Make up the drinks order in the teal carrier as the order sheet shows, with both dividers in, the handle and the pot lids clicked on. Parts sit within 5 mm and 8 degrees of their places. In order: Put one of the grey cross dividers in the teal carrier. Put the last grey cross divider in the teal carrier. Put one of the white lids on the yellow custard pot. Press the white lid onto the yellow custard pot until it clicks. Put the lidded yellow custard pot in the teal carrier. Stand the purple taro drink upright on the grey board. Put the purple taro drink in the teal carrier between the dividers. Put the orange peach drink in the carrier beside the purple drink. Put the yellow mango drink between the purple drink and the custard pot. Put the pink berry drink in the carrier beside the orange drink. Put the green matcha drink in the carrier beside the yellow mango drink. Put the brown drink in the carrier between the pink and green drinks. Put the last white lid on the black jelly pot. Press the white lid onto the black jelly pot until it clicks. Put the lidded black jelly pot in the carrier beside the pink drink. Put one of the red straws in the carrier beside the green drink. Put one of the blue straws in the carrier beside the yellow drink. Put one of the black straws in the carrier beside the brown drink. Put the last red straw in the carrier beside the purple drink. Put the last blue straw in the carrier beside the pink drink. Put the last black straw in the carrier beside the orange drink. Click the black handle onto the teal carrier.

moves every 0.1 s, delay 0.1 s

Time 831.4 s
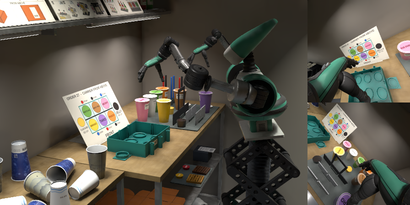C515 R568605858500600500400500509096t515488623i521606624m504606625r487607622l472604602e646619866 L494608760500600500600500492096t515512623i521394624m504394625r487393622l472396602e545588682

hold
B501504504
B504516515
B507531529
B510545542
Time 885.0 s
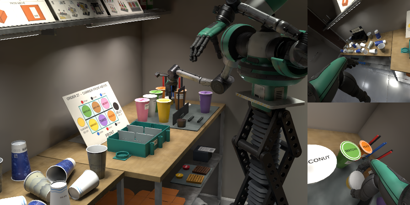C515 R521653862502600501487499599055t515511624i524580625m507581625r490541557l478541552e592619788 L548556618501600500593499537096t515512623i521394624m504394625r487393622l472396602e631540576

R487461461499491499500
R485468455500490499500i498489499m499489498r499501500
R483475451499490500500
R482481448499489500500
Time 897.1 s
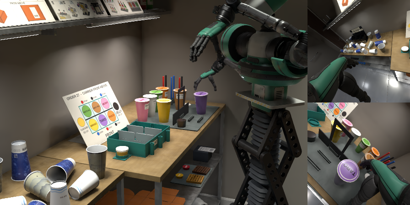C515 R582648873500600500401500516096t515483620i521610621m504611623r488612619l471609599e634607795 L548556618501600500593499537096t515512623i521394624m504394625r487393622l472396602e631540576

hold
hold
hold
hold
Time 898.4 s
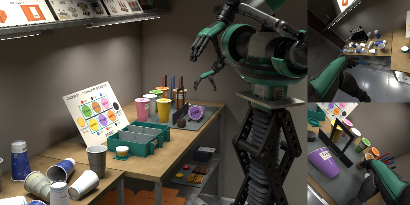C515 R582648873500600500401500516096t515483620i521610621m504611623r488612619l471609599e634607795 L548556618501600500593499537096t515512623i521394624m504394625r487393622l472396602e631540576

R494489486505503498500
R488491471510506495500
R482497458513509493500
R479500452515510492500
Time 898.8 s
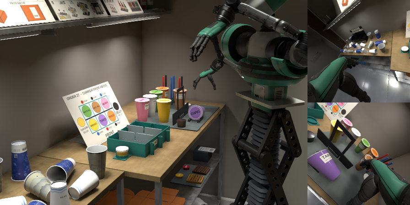C515 R579645867504600508402502521096t515483620i521610621m504611623r488612619l471609599e638610788 L548556619501600500593499537096t515512623i521394624m504394625r487393622l472396602e631540576

R478502453516509492500
R480503459517508491500
R483505466517506491500e510503477
R486506471517505490500e514494489
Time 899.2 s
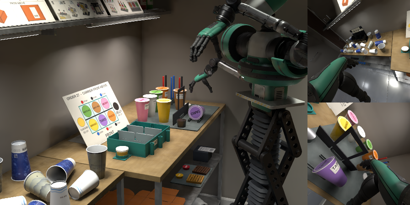C515 R571646849518594529407507536096t515483620i521610621m504611623r488612619l471609599e642616771 L548556618501600500593499537096t515512623i521394624m504394625r487393622l472396602e631540576

R488508473518504489500e512493497
R488509473518504489500e505495501
R488512473517504489500e500498506
R488515477514503490500e495500510
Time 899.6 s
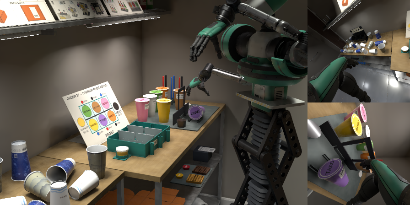C515 R566649836536578552411511545096t515483620i521610621m504611623r488612619l471609599e646614769 L548556618501600500593499537096t515512623i521394624m504394625r487393622l472396602e631540576

R490519481511503492500e493501511
R495521489506502495500e496498513
R498520496e499494515
R500514500e501494513
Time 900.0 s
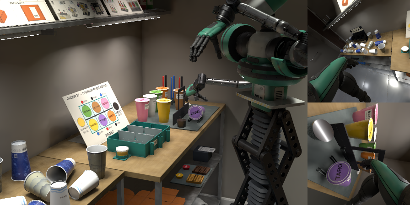C515 R562656830545566560414513550096t515483620i521610621m504611623r488612619l471609599e644613774 L548556618501600500593499537096t515512623i521394624m504394625r487393622l472396602e631540576

R501506500500500500500e501494510
Re502496506
hold
hold
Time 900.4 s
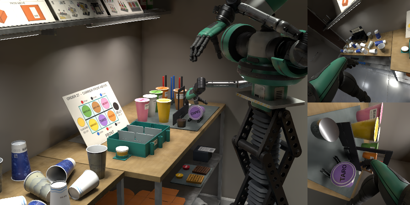C515 R563659830545566561414513550096t515483620i521610621m504611623r488612619l471609599e645612777 L548556618501600500593499537096t515512623i521394624m504394625r487393622l472396602e631540576

hold
hold
R500507501e500496507
R500515503e499494513
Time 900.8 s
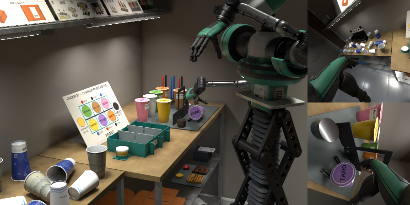C515 R563659830545566560414513550096t515483620i521610621m504611623r488612619l471609599e645611778 L548556618501600500593499537096t515512623i521394624m504394625r487393622l472396602e631540576

R500520503e498496511
R500522503e497497510
R500522501e496495512
R500520501e496497508
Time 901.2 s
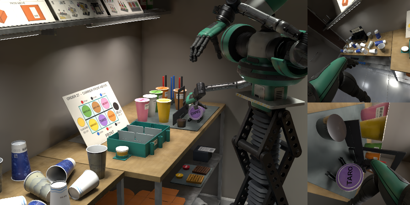C515 R563667831545566561414513550096t515483620i521610621m504611623r488612619l471609599e644610782 L548556618501600500593499537096t515512623i521394624m504394625r487393622l472396602e631540576

R500518500e496501503
R500515500e496500505
R500508500e498498506
Re500498503
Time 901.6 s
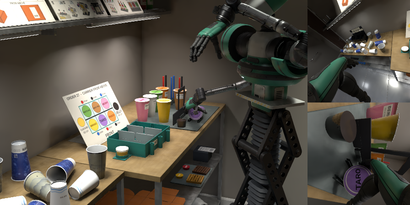C515 R563674831545566561414513550096t515483620i521610621m504611623r488612619l471609599e641609785 L548556618501600500593499537096t515512623i521394624m504394625r487393622l472396602e631540576

hold
R500500500
Rt500503502i500499501m500497502r500497502l500495504
R500500499t500508504i500494504m500491503r500492503l501491506
R500500499499499500500t500512504i500490504m500487502r500488502l501489506
Rt500512502i500488503m500488501r500489501l501492504
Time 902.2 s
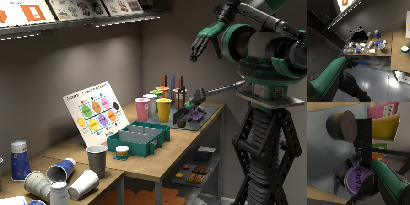C515 R563675831545566560414513550096t515488623i521607623m504605625r488606621l472603603e642609785 L548556618501600500593499537096t515512623i521394624m504394625r487393622l472396602e631540576

Rt500501500i500497500m500488500r500489500
R500500500t500494498i500506498m500488500r500487500l500499501
Rt500504501i500497501m500501500r500495500l500498501
Rt500526503i500485503m500497500l500496502
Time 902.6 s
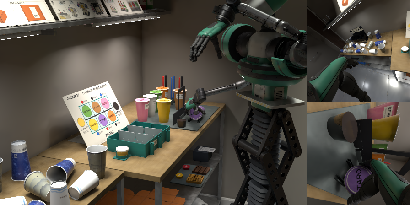C515 R563675831544566560414513549094t515490623i521603624m504594625r488592621l472597606e642609785 L548556618501600500593499537096t515512623i521394624m504394625r487393622l472396602e631540576

Rt501547500i500474503m500491500
Rt503557494i499470501m500483499r500493500
Rr500490500
Rm500482498r500493500
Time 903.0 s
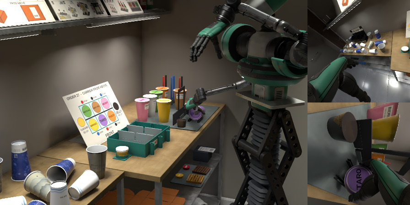C515 R563675831544566560414513549082t514498624i520596625m504595626r488591621l472593608e642609785 L548556618501600500593499537096t515512623i521394624m504394625r487393622l472396602e631540576

Rr500497501
R501500500r501498500
R501496502497501501500r501495500
R502492505493501503500r501492500
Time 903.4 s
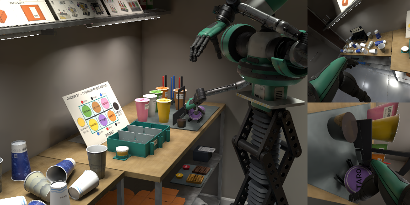C515 R563675831544567560414513549082t514498624i521596625m504594625r487591621l472593608e642609785 L548556618501600500593499537096t515512623i521394624m504394625r487393622l472396602e631540576

R504486508488500505500r500494500
R505481510484500506500r500498500
R506479513482500507500
R506480514482500507500
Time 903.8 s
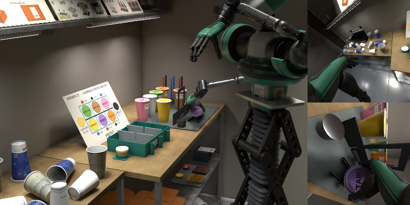C515 R564669834539579546413516546082t516498624i521596625m504594625r487591621l472593608e646604788 L548556618501600500593499537096t515512623i521394624m504394625r487393622l472396602e631540576

R506481515483501507500e510483506
R506483517483501507500t502552493r500496501e507491501
R506484517482501507500e504496499
R507485518482500507500e501499500
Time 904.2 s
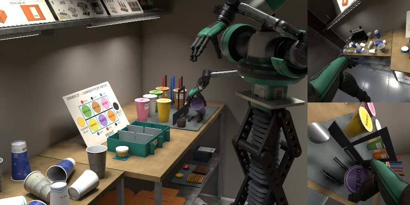C515 R566663840531592524411518542082t516498624i521596625m504594625r487591622l472593608e650597790 L548556618501600500593499537096t515512623i521394624m504394625r487393622l472396602e631540576

R507486518482500507500t501551493r501492500e497502501
R507488519483500507500e493506502
R507490520483501507500e489509504
R507491520483501507500r501496500e484512506
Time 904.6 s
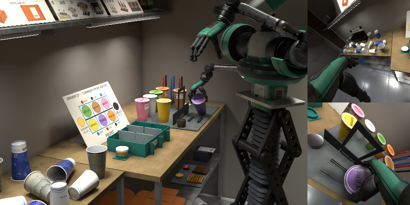C515 R569658846521598500409520537082t516498624i520596625m504594625r487590622l472593608e649598790 L548556618501600500593499537096t515512623i521394624m504394625r487393622l472396602e631540576

R507493520483500507500e480513507
R507495520483500507500e476511510
R508497521483500507500t500551494i500473501r501494500
R508498521483500507500
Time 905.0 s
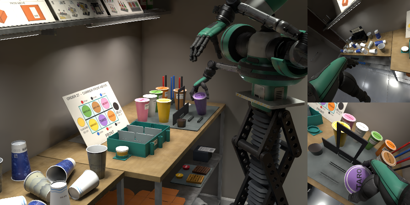C515 R572657854511596474407519532082t516498624i520596625m504594625r487590622l472593608e641603794 L548556618501600500593499537096t515512623i521394624m504394625r487393622l472396602e631540576

R508500521483500506500
R508501520484500506500
R506501516488501505500
R504501511492501503500
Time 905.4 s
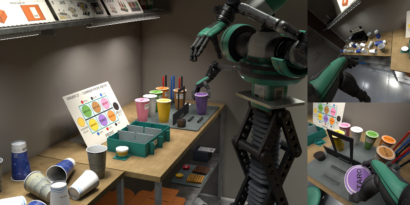C515 R575657862500587450405516528081t514498624i521595625m504594626r488590622l472593608e627599805 L548556619501600500593499537096t515512623i521394624m504394625r487393622l472396602e631540576

R503500505
R502500501499500500500t503551494
R501500500
hold
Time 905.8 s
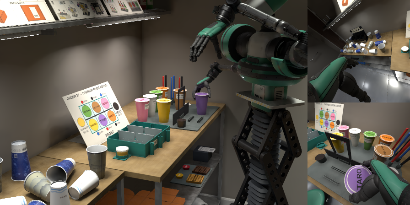C515 R575657863499585447405516527081t514498624i521595625m504594625r488590622l472593608e624598807 L548556618501600500593499537096t515512623i521394624m504394625r487393622l472396602e631540576

R500501500t503539498i499480501m500487499r500495500
Rt501513501i500493501m500495500r500498500
Rt499500500i500501500m500501500r500501500
R501500500t499500500i500502500r500502500l500501499
Rt499500500i500502500m500502500r500502500l500502499
Rt499500501i500501501m500502500r500503500l500504499
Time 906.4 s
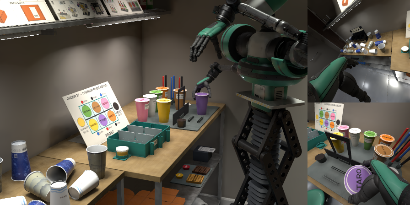C515 R575657863499585447405516527087t514495624i521598625m505596625r488592622l473593608e624598807 L548556618501600500593499537096t515512623i521394624m504394625r487393622l472396602e631540576

Rt500497500i500504500m500506500r500507500l500507497
Rt500492498i500509498m500511499r500514499l499512494
Rt501488496i499513495m500513497r500516497l500512493
Rt501491496i499509496l500508495
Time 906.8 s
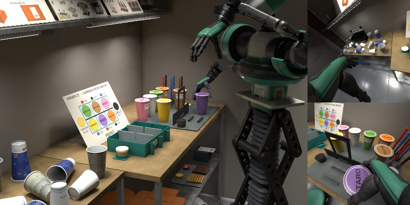C515 R576657863499585447405516528096t514490623i522604624m505603625r487600622l473600605e624598807 L548556618501600500593499537096t515512623i521394624m504394625r487393622l472396602e631540576

Rt501497498i500503498l500504497
Rt500501500i500499500r500502499l499503498
Rt502501501
hold
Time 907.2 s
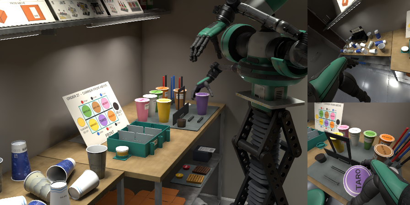C515 R575657863499585447405516527096t515482620i521611621m505611623r487611619l473605601e624598807 L548556618501600500593499537096t515512623i521394624m504394625r487393622l472396602e631540576

Rt499500500
Rl499503498
R500499500
R500495500504499500500
R501490501508498500500l500503498
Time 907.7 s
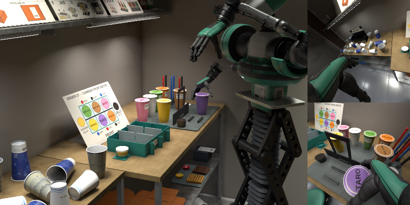C515 R575657863499585447405516527096t515482620i521611621m505611623r487612619l472607600e625598806 L548556618501600500593499537096t515512623i521394624m504394625r487393622l472396602e631540576

R501484501513497501500
R501481500517497501500
R501484497519498501500
R500489494519498501500l500499500
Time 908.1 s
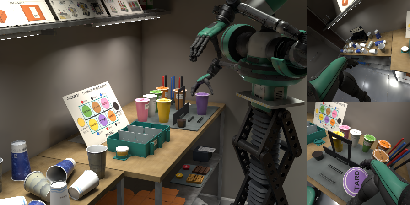C515 R576651864501594466404510526096t515482620i521611621m505611623r487612619l472610599e635600800 L548556618501600500593499537096t515512623i521394624m504394625r487393622l472396602e631540576

R499492493519498501500
R498494493518498501500
R499495494514499501500l500501500
R499497496510499501500m499500500
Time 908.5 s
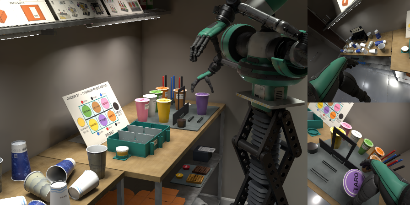C515 R575648862500600493403502525096t515482620i521611621m505611623r487612619l472609599e643603791 L548556618501600500593499537096t515512623i521394624m504394625r487393622l472396602e631540576

R500498498
hold
R500500500500500500500
hold
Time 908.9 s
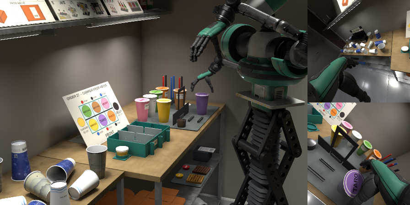C515 R575647862500600499403500525096t515482620i521611621m504611623r487612619l472609599e644603790 L548556618501600500593499537096t515512623i521394624m504394625r487393622l472396602e631540576

hold
hold
R500510500t500506503i500495503m500494503r500495503l500492505
R500519501t500512504i500490504m500489502r500489503l500488507
R500523501500501500500t500513504i500488504m500488502r500488502l500489506
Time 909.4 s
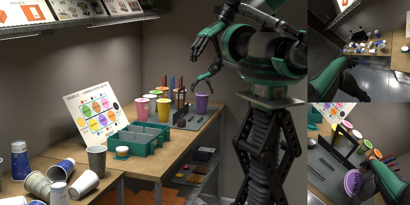C515 R575651862500600499403500525096t515488623i521606624m504605625r487606621l472602604e644605789 L548556618501600500593499537096t515512623i521394624m504394625r487393622l472396602e631540576

R500520501t500510502i500490502m500489501r500489500
R500513500t500505500i500491500m500488500r500489500
Rt500492498i500498500m500488500r500487500l500496502
Rt500510502i500497501m501500500r500497500
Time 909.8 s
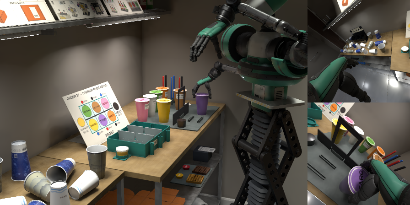C515 R575657862500600499403500526087t515492624i521596625m504592625r487590621l472596607e642606788 L548556618501600500593499537096t515512623i521394624m504394625r487393622l472396602e631540576

Rt501535502i500488502m500498500
Rt503556496i499476501m500493499
Rt503556493i499470500m500487499
Rt502549493i499470500m501484499
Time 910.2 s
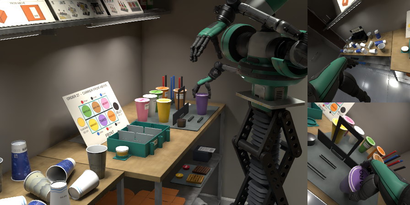C515 R576657862500600499403500526077t516503625i521596625m503595625r487592621l472593608e643606788 L549556618501600500593499537096t515512623i521394624m504394625r487393622l472396602e631540576

R498502501i499469500m501483499r500493500
hold
Rr500497500
Rr501501500
Re490511495
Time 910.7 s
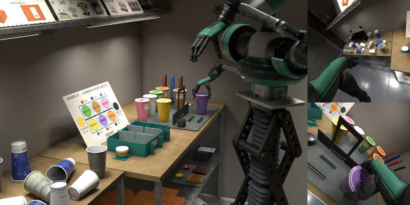C515 R576657862500600500403500526077t516503625i522595625m504594625r487591621l472593608e643606788 L548556618501600500593499537096t515512623i521394624m504394625r487393622l472396602e631540576

Rt501547493r501498500e480521490
R499501501r500495501e473525488
R499501502e471524489
Re469522490
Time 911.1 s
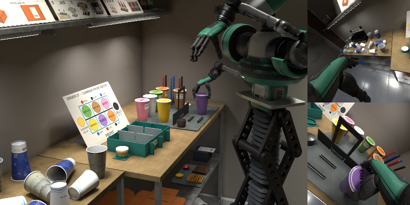C515 R576657862500600499403500526077t516503625i522595625m504594625r488591621l472593608e636613785 L548556618501600500593499537096t515512623i521394624m504394625r487393622l472396602e631540576

Ri498471500r501495500e467520491
R499501501501500500500e465517491
Re465514492
R500501501e474508496
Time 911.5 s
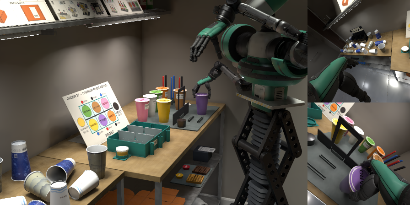C515 R575657862500600500403500526077t516503625i522595625m504594626r488590622l472593608e623621781 L548556618501600500593499537096t515512623i521394624m504394625r487393622l472396602e631540576

hold
hold
hold
R500490501
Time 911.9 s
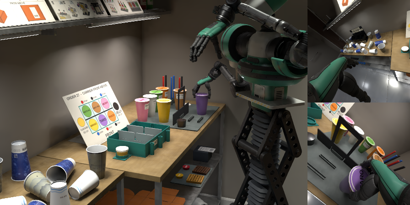C515 R575657862500600500403500526077t516503625i522595625m504594626r488590622l472593608e617623780 L548556618501600500593499537096t515512623i521394624m504394625r487393622l472396602e631540576

R499477501
R498459501
R497446499
R495440497500499500500
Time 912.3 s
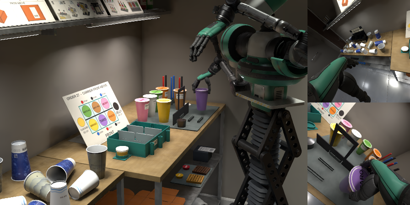C515 R575643862500600500403500526077t516503625i522595625m504594626r488591622l472593608e617621783 L548556619501600500593499537096t515512623i521394624m504394625r487393622l472396602e631540576

R493440496e494489520
R489442495e498487521
R484444494e511481524
R479447491e520475526
